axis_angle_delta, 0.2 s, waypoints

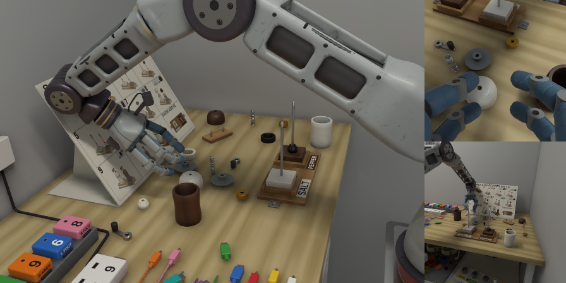R 826 -110 941, -67 -30 -68, -42 91 0, 32, tips 19 -24 147, 18 24 147, -18 24 146, -18 -24 147. Base. Camera 435 616 1376, 34 -83 -44, -93 -36 -6

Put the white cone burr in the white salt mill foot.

position: 3.4 4.7 -2.1; rotation: 0.07 -0.08 0.99 4.5; gripper: 3.2; index: 0.0 0.0 0.0; middle: 0.0 0.0 0.0; ring: 0.0 0.1 0.0
